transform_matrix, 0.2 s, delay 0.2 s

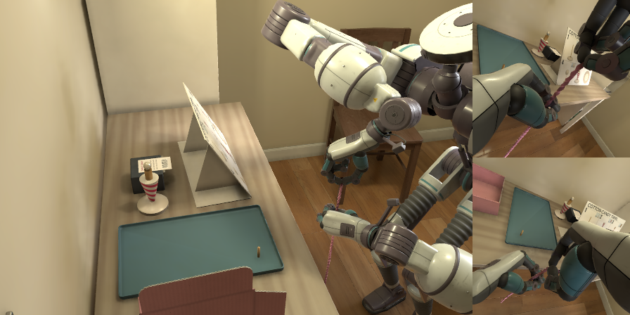R 544 22 1005, -1 0 -100, 73 -69 0, 0, tips 24 47 134, 28 66 136, 9 55 81. L 540 8 885, -48 -75 -45, -84 54 0, 0, tips 22 -51 153, 34 -62 154, 9 -63 154. Base. Camera 1269 715 1759, -40 -71 -57, -87 50 0
right matrix: 0.688 0.726 -0.009 0.544 0.726 -0.688 -0.003 0.022 -0.008 -0.004 -1.000 1.005; gripper: 0.000; thumb: 0.024 0.047 0.134; index: 0.028 0.066 0.136; middle: 0.009 0.055 0.081
left matrix: -0.241 -0.845 -0.478 0.540 -0.384 0.535 -0.752 0.008 0.891 0.003 -0.453 0.885; gripper: 0.000; thumb: 0.022 -0.051 0.153; index: 0.034 -0.062 0.154; middle: 0.009 -0.063 0.154
base: 0.000 0.000 0.000

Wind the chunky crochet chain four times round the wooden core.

right thumb: 0.025 0.052 0.132; index: 0.029 0.061 0.134; middle: 0.009 0.054 0.082
left thumb: 0.022 -0.060 0.150; index: 0.033 -0.058 0.153; middle: 0.009 -0.059 0.152
